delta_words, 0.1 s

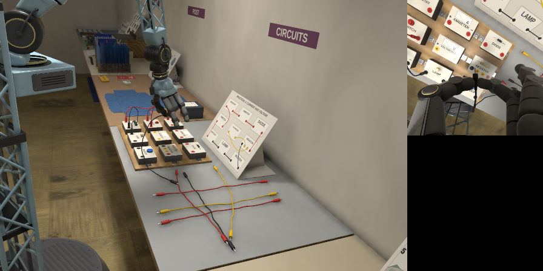R -125 512 1403, 15 98 14, 75 -2 -66, 4, tips 0 -13 157, 30 94 176, 0 14 162, -30 95 177. Base. Camera 712, 3 39 92, 100 -8 0

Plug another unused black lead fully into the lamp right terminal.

R left 37 down 28 away 17 tipnear 13 ccw 5 tipleft 9 close 4t500515490i500500500m500473481 B500500500
